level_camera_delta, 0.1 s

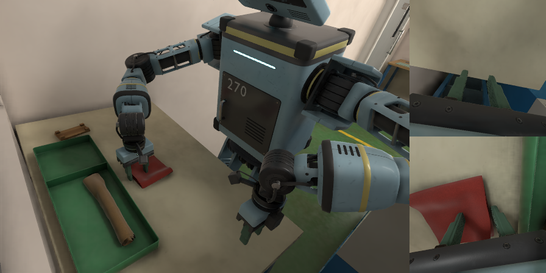R -149 601 619, 6 100 5, -72 8 -69, 51. L 191 503 350, -1 100 0, 78 1 62, 38. Base. Camera 1465, 8 55 83, 99 -15 0

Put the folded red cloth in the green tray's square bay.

R501502500500500500501 L499500500 B500500500
